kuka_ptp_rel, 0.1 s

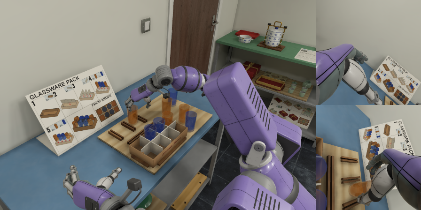R joints 140 38 -81 84 77 -72 0, 668 -151 164, 23 -27 -94, 75 66 -1, 69, tips 15 5 124, 24 89 125, 6 88 125, -10 40 66. L joints 55 69 37 119 87 -71 83, 484 338 317, 52 -79 -33, -84 -54 -5, 96, tips 15 12 123, 21 -106 124, 4 -106 125, -13 -107 122. Torso joints 251. Base. Camera 152 630 815, 39 -73 -56, -87 -49 3

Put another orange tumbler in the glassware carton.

R: PTP_REL {A1 -0.76, A2 -1.45, A3 -0.33, A4 -5.66, A5 1.08, A6 1.70, A7 -4.34}
R: GRIP(69.4)
L: PTP_REL {A1 -0.16, A2 -0.18, A3 0.07, A4 0.13, A5 -0.12, A6 -0.03, A7 -0.03}
SET_torso({t1 1.1})
